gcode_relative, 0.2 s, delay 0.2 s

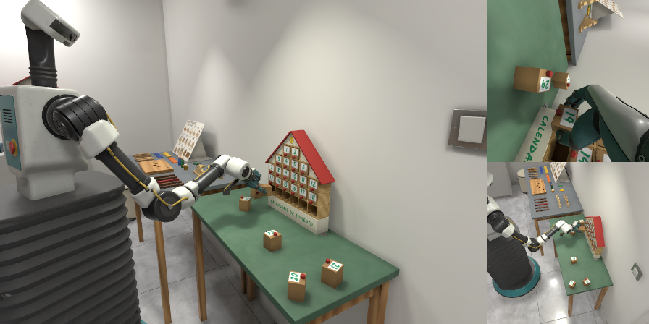R 666 -328 98, 64 -42 -64, 55 84 0, 40, tips 15 19 124, 23 74 125, 6 74 125, -10 43 56, -22 41 51. Base. Camera -272 -952 506, 77 59 -24, 61 -79 -2

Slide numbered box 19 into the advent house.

G91 G1 X0.0 Y0.0 Z0.0 A0.0 B0.0 C0.0 S25.9
